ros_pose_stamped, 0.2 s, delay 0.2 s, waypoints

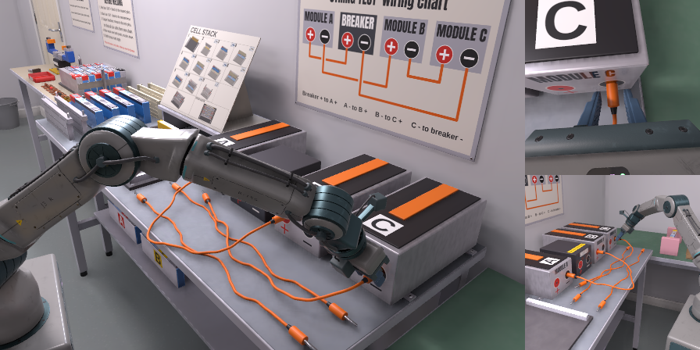R 707 -357 918, 57 9 -82, 17 -99 1, 34. Camera 209 -850 1451, 43 80 -43, 88 -47 0
pose: {position: {x: 0.7073, y: -0.3565, z: 0.9179}, orientation: {x: -0.950, y: -0.084, z: -0.300, w: 0.019}}
gripper: {position: 0.0336}

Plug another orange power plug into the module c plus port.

pose: {position: {x: 0.6816, y: -0.3589, z: 0.9486}, orientation: {x: -0.954, y: -0.012, z: -0.300, w: -0.003}}
